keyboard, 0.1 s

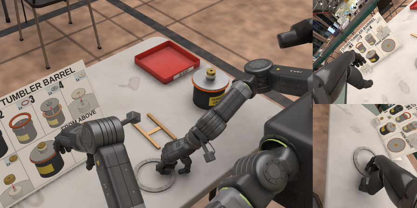R 61 1066 884, 0 100 0, -100 0 -8, 14, tips 17 26 106, 18 67 108, 6 44 74, -10 40 66, -21 39 60. L -186 816 735, -12 99 8, 65 14 -75, 60, tips 15 -9 125, 21 -84 126, 4 -84 125, -12 -85 122, -27 -87 109. Base. Camera 1062, 0 66 75, 100 -1 0

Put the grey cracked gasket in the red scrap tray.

R> x7
